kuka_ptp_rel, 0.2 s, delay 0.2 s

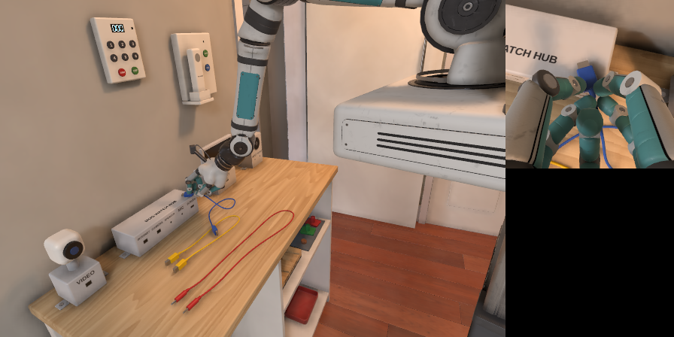R joints -5 67 97 -34 -32 156, 708 130 83, 63 35 -70, -21 -79 -58, 23, tips 0 -20 147, 18 -5 145, 10 14 148, 13 -17 94, -1 0 140. Torso joints 868. Base. Camera -38 570 512, 67 -63 -39, -71 -70 -9

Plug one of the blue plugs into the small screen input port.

PTP_REL {A1 -0.08, A2 -0.10, A3 0.11, A4 0.10, A5 0.01, A6 -0.02}
GRIP(15.7)
SET_index({index_x 1.4, index_y -0.8, index_z 0.8})
SET_little({little_x 1.7, little_y 0.3, little_z -1.1})
